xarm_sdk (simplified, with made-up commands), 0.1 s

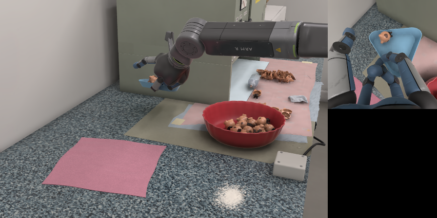R 688 135 874, 56 -46 -69, -79 -3 -62, 50, tips 0 -86 147, 7 1 143, 0 -21 94, -5 1 143. Camera 265 1144 1256, 34 -86 -39, -93 -38 1
arm.set_servo_cartesian([688.3, 135.4, 873.9, -138.3, -22.3, -106.5])
arm.set_gripper_position(281)
arm.move_thumb(0.0, -86.2, 146.5)
arm.move_index(7.2, 0.8, 143.2)
arm.move_middle(0.1, -20.6, 94.5)
arm.move_ring(-5.3, 0.6, 143.4)

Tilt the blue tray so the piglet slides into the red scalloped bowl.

arm.set_servo_cartesian([626.2, 164.5, 876.3, -136.2, -23.5, -116.3])
arm.set_gripper_position(278)
arm.move_thumb(0.0, -85.8, 146.7)
arm.move_index(-4.3, -0.3, 136.4)
arm.move_middle(0.1, -20.6, 94.3)
arm.move_ring(6.0, 0.7, 136.7)
